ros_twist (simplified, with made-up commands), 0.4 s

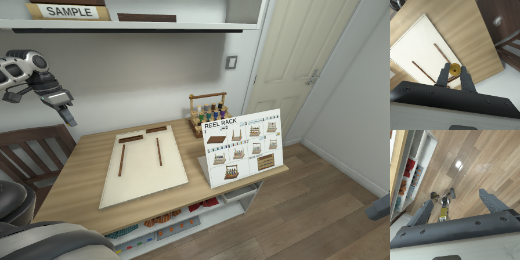R 386 -314 264, 0 0 -100, 0 -100 0, 110. L 286 656 293, 0 0 -100, 7 100 0, 25. Base. Head 26 37. Camera 118 38 572, 72 35 -60, 44 -90 0

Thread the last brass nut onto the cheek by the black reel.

right_twist: {linear: {x: -0.002, y: -0.002, z: 0.001}, angular: {x: 0.00, y: 0.00, z: 0.00}}
right_gripper: {position: 0.110}
left_twist: {linear: {x: 0.004, y: -0.002, z: 0.002}, angular: {x: 0.00, y: 0.00, z: 0.00}}
left_gripper: {position: 0.015}
cmd_vel: {linear: {x: 0.000, y: 0.000}, angular: {z: -0.289}}
head: {pan: 0.00, tilt: 0.00}
